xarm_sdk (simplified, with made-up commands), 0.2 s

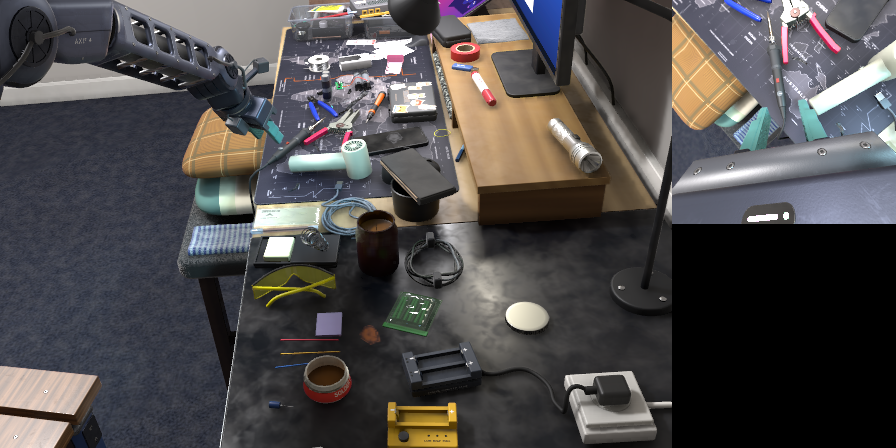R 335 974 77, 21 50 -84, 93 -36 2, 40. Camera 797 -271 800, -21 78 -59, 98 20 -9
arm.set_servo_cartesian([335.2, 974.3, 76.8, 178.4, -33.0, 69.8])
arm.set_gripper_position(311)

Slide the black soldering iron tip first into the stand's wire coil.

arm.set_servo_cartesian([334.8, 990.8, 80.4, 180.1, -35.7, 66.9])
